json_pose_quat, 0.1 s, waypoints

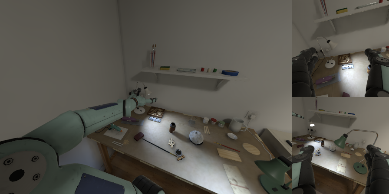R 472 -86 389, 46 88 -12, 89 -46 7, 152, tips 0 -92 177, 15 90 178, -15 90 178. L 240 696 461, 66 72 -22, 71 -69 -15, 148, tips 0 86 177, 15 -84 178, -15 -84 178. Camera 4 85 785, 33 83 -45, 93 -38 0
{"right": {"position": [0.472, -0.086, 0.389], "rotation": [0.320, -0.627, -0.411, -0.579], "gripper": 0.152, "thumb": [0.000, -0.092, 0.177], "index": [0.015, 0.090, 0.178], "middle": [-0.015, 0.090, 0.178]}, "left": {"position": [0.240, 0.696, 0.461], "rotation": [0.295, -0.736, -0.258, -0.553], "gripper": 0.148, "thumb": [0.000, 0.086, 0.177], "index": [0.015, -0.084, 0.178], "middle": [-0.015, -0.084, 0.178]}}

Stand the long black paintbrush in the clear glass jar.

{"right": {"position": [0.472, -0.085, 0.389]}, "left": {"position": [0.247, 0.682, 0.399], "rotation": [0.163, -0.763, -0.367, -0.506], "gripper": 0.125, "thumb": [0.000, 0.075, 0.177], "index": [0.015, -0.071, 0.178], "middle": [-0.015, -0.071, 0.178]}}
